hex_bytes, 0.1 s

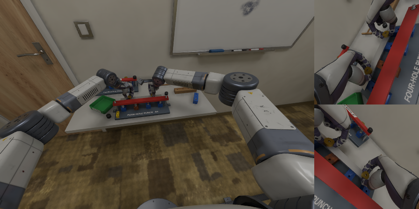R -30 463 586, 1 100 0, -34 0 94, 19, tips 16 29 124, 25 62 125, 6 64 125, -10 40 61, -21 40 55. L -188 463 562, -1 100 0, -44 0 -90, 18, tips 13 -29 124, 24 -62 125, 6 -62 124, -10 -40 59, -21 -40 53. Base. Head -9 44. Camera 516, 0 69 72, 100 0 0

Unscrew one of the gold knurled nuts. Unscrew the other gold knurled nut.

80B8038028007FE64BF4F7FF80D7F18008008008067F57F180180B7ED8017FE7F18048038097F5802650F5F80083780E8057E58027FF7E6801800800800800800800800800800800800
